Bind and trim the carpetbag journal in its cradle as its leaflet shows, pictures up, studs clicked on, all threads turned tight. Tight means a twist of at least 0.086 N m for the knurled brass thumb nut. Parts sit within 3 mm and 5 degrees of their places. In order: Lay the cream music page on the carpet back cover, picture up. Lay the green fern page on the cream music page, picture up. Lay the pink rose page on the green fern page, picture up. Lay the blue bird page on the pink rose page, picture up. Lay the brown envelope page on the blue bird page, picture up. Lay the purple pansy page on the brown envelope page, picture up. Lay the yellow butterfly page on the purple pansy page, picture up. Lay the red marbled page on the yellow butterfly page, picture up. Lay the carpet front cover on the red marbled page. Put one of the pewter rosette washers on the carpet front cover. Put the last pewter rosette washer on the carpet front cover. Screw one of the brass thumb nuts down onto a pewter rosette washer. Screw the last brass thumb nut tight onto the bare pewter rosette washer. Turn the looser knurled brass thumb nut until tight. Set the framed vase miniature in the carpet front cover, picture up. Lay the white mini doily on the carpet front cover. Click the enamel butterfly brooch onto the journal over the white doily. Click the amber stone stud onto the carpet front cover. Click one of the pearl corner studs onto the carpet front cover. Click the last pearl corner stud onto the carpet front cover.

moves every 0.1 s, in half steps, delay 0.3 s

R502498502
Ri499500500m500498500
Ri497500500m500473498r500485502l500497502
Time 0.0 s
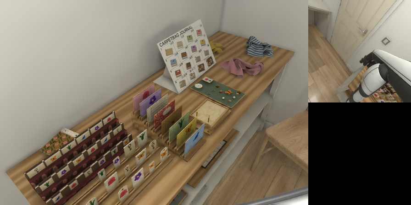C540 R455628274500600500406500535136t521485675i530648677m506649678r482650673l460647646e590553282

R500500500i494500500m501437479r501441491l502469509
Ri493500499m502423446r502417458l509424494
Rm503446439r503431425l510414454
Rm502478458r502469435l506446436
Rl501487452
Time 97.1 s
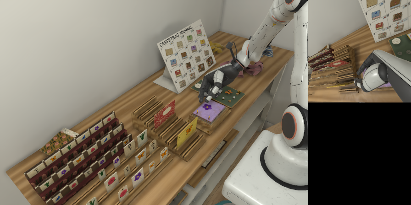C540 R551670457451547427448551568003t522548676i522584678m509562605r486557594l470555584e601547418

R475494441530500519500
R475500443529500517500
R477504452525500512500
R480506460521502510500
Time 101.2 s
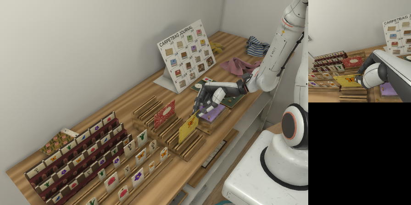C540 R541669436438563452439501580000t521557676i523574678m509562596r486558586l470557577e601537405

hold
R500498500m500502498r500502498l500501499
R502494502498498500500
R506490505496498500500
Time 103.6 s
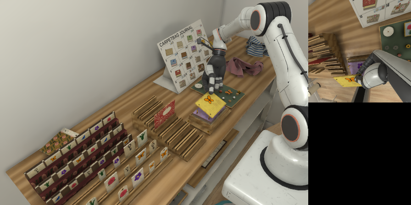C540 R562674476489525404486595526000t521557676i523574678m509564589r486560580l469560573e590573438

R503516514494502475500
R499512506498500484500
hold
R498500498
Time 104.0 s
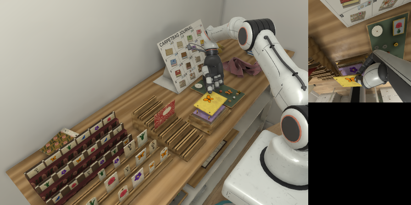C540 R563679483492522403516597521000t521557676i523574678m509564589r486560580l469560573e584588444

hold
hold
R500498496
hold
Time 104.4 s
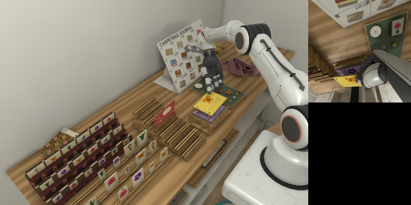C540 R563680484493522403521596520000t521557676i523574678m509564589r486560580l469560573e583593445

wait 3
R500502498
R500506498498500498500
R502510496
R502514496498500498500
R502514496
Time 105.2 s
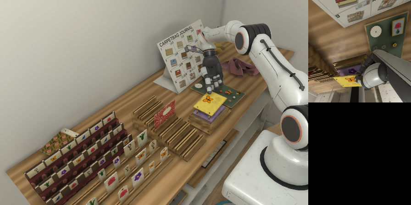C540 R563681484493522403521596520000t521557676i523574678m509564589r486560580l469560573e583593445

R500510496
R500508498
R500510498
R500508498
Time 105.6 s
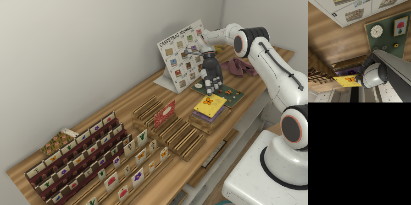C540 R564684484493520402522596518000t521557676i523574678m509564589r486560580l469560573e582597446

R500504496
hold
R500498498
hold
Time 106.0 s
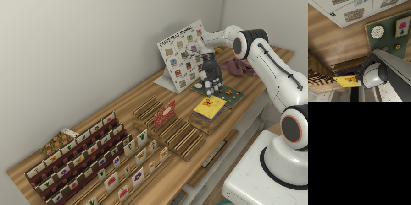C540 R563686484493520402522596518000t521557676i523574678m509564589r486560580l469560573e582598446

hold
R500496496502500498500
R498496496504500496500
R498494498506500497500
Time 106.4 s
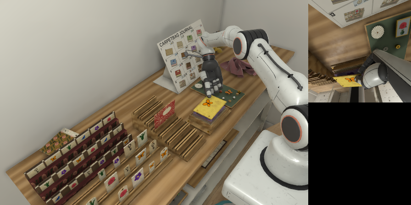C540 R564686484493521402522596519000t521557676i523574678m509564589r486560580l469560573e582598446

R498492496507500495500
R498490496509500493500
R498492496509500493500
R500494498507500495500
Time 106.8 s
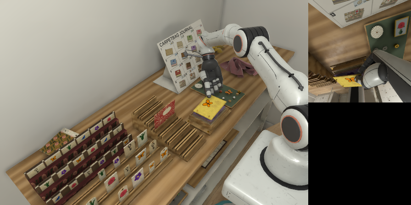C540 R563686483494524403524595521000t521557676i523574678m509564589r486560580l469560573e582596445

R500496498504500496500
hold
R500496498502498498500
hold
